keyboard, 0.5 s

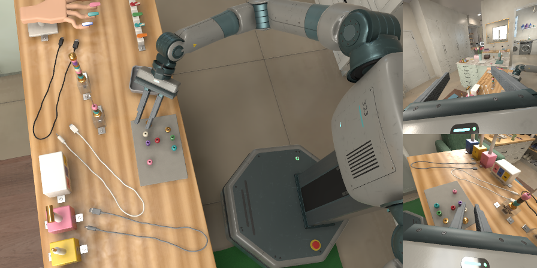R -74 1244 446, -31 66 -68, -91 0 41, 27. L -23 832 -59, -70 7 71, 72 0 70, 128. Base. Camera 2115, 8 95 31, 100 -9 0

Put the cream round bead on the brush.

R> d5 f5 s3 q2
